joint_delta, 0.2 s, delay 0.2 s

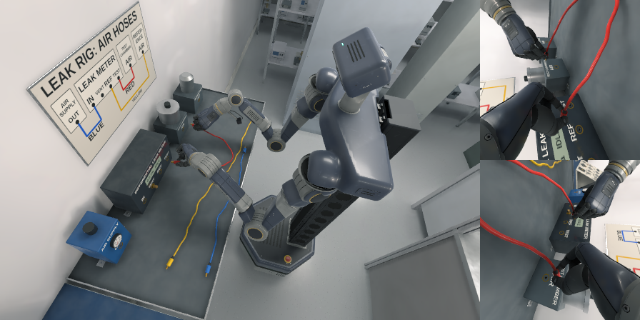R joints -16 27 15 101 22 -77 -91, 586 -104 106, 72 -16 -68, 21 98 -1, 2, tips 15 34 124, 16 57 126, 6 45 63, -10 43 56, -22 42 51. L joints 26 30 -37 101 34 -68 -75, 585 114 108, 73 16 -67, -20 98 1, 2, tips 15 -34 124, 16 -56 125, 7 -45 63, -10 -43 56, -22 -42 51. Torso joints 572. Base. Camera 264 626 943, 7 -58 -81, -97 -24 9

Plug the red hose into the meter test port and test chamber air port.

R565534511430627431350498t503521492i504479491m500500500r500500500l500500500 L487536495432620506398498t505473488i505526487m500500500r500501500l500500500 B500500500
